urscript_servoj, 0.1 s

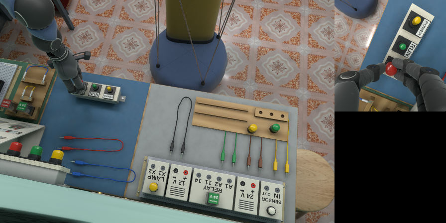R joints 123 62 -124 124 -78 10 131, 602 -404 81, 0 0 -100, 96 30 0, 14, tips 0 -20 176, 15 13 176, -15 19 178. Torso joints 573. Base. Camera 1008 -27 949, -34 -5 -94, -9 100 -2
servoj([2.1552, 1.0887, -2.1696, 2.1652, -1.3698, 0.1749, 2.2857])
rq_move(232)
set_thumb([0.000, -0.020, 0.176])
set_index([0.015, 0.013, 0.176])
set_middle([-0.015, 0.019, 0.178])
set_torso([0.573])
set_base([0.000, 0.000, 0.0000])

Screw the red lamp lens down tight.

servoj([2.1439, 1.0894, -2.1546, 2.1623, -1.3834, 0.1707, 2.4867])
rq_move(254)
set_thumb([0.000, -0.007, 0.171])
set_index([0.015, 0.009, 0.175])
set_middle([-0.015, 0.003, 0.172])
set_base([0.000, 0.000, -0.0001])
